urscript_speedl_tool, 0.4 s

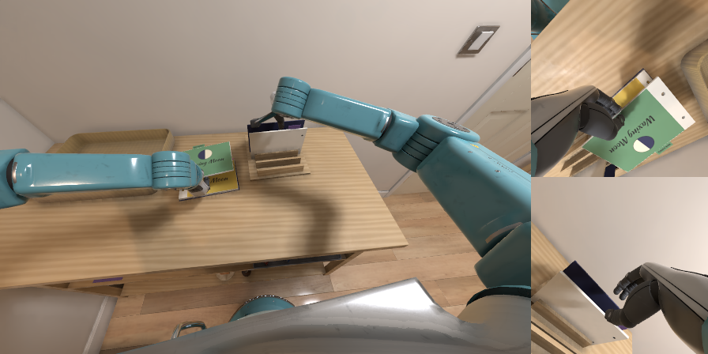R 47 343 510, 13 94 31, -14 -29 95, 31, tips 15 24 124, 21 70 125, 4 70 125. L -208 426 361, -16 35 92, -16 -93 32, 0, tips 19 -57 115, 21 -68 127, 4 -70 125. Base. Head -11 52. Camera 547, 0 79 62, 100 0 0

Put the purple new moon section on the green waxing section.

speedl(in_tool([0.000, 0.000, 0.000, 0.00, 0.00, 0.00]), a=5) # right
rq_move(172) # right
set_thumb([0.000, 0.000, 0.000]) # right
set_index([0.000, 0.000, 0.000]) # right
set_middle([0.000, 0.000, 0.000]) # right
speedl(in_tool([0.004, -0.015, 0.008, 0.00, 0.01, -0.01]), a=5) # left
rq_move(255) # left
set_thumb([0.000, 0.000, 0.000]) # left
set_index([0.000, 0.000, 0.000]) # left
set_middle([0.000, 0.000, 0.000]) # left
set_base([0.000, 0.000, 0.000])
set_head([0.00, 0.00])
